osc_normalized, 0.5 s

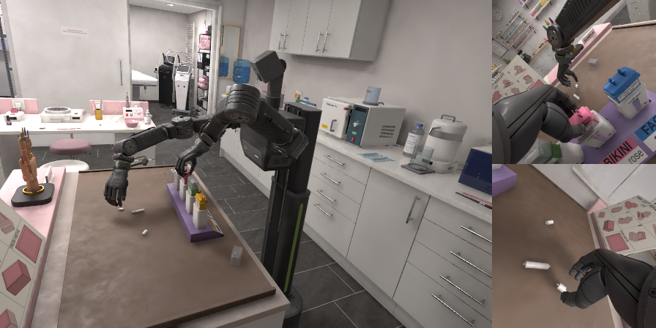R 657 13 893, 0 0 -100, 40 91 0, 30, tips 13 18 105, 18 60 105, 3 61 105, -10 61 103, -23 63 91. L 419 26 994, 2 0 -100, -100 5 -2, 18, tips 13 -24 104, 18 -55 105, 3 -55 104, -10 -54 102, -23 -52 91. Base. Camera 680 1060 1452, -42 -84 -35, -91 41 10

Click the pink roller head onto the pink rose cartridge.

[0.002, 0.005, -0.166, 0.000, 0.000, 0.000, 0.53, 0.000, 0.042, 0.001, 0.000, -0.036, 0.000, 0.000, -0.040, 0.000, 0.000, -0.049, 0.000, 0.000, -0.043, 0.000, 0.001, -0.001, 0.040, 0.000, 0.000, 0.000, 0.29, -0.003, 0.074, 0.008, 0.003, -0.057, 0.005, 0.000, -0.047, 0.001, 0.000, -0.045, 0.001, -0.001, -0.055, 0.000, 0.000, 0.000, 0.000]
